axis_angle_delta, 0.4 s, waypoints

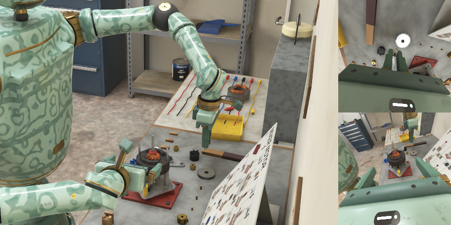R 455 -135 192, -4 95 -30, 100 4 0, 110. L 561 178 101, 0 -1 -100, 2 -100 1, 12. Base. Camera 818 -995 823, -27 84 -46, 95 32 2

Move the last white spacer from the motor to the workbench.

right position: 0.0 0.0 0.0
left position: 1.5 3.5 -6.0; rotation: 0.47 -0.88 -0.02 0.4; gripper: 0.0
base: 0.0 0.0 0.0
